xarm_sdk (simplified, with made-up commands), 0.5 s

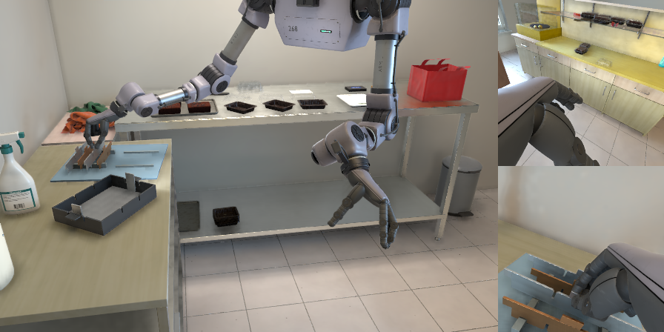R 561 -559 67, 33 5 -94, 64 -74 18, 0, tips 15 42 124, 21 54 125, 5 54 125, -11 40 60, -27 38 54. L 513 422 104, 64 2 -77, 12 -99 7, 96, tips 15 12 123, 26 -105 124, 5 -106 125, -16 -106 122, -40 -102 103. Base. Camera 1225 722 595, -69 -59 -42, -65 76 0
right.set_servo_cartesian([561.0, -558.8, 67.4, 169.1, -16.0, 43.9])
right.set_gripper_position(0)
right.move_thumb(14.6, 41.5, 123.6)
right.move_index(21.0, 54.0, 124.7)
right.move_middle(5.0, 53.8, 124.9)
right.move_ring(-11.4, 39.9, 59.9)
right.move_little(-27.2, 37.7, 54.5)
left.set_servo_cartesian([512.9, 422.0, 104.1, 174.9, -39.7, 10.2])
left.set_gripper_position(850)
left.move_thumb(15.0, 12.0, 123.1)
left.move_index(25.9, -105.4, 124.4)
left.move_middle(5.0, -106.2, 125.3)
left.move_ring(-16.1, -106.4, 121.7)
left.move_little(-39.7, -102.0, 103.2)
base.move(0.0, 0.0, 0.0)

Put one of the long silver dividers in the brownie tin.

right.set_servo_cartesian([561.8, -559.2, 129.9, 169.1, -16.0, 43.9])
right.set_gripper_position(1)
right.move_thumb(17.6, 60.5, 115.7)
right.move_index(20.0, 44.6, 120.8)
right.move_middle(5.0, 43.9, 119.7)
right.move_ring(-11.4, 40.9, 56.9)
right.move_little(-27.4, 39.5, 50.8)
left.set_servo_cartesian([513.0, 421.8, 104.1, 174.9, -39.7, 10.2])
base.move(0.1, 0.0, 0.0)
